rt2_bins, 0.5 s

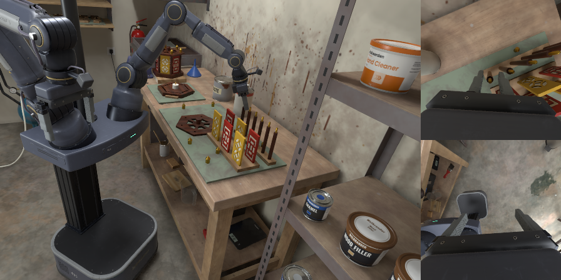R 330 -331 1187, 0 0 -100, 0 -100 0, 110. L 552 419 1047, 31 14 -94, 40 -91 0, 34. Base. Camera 897 -729 1546, -35 79 -51, 89 45 10

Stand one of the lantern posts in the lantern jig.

0 128 128 128 128 128 128 0 129 128 105 128 128 128 177 128 128 128
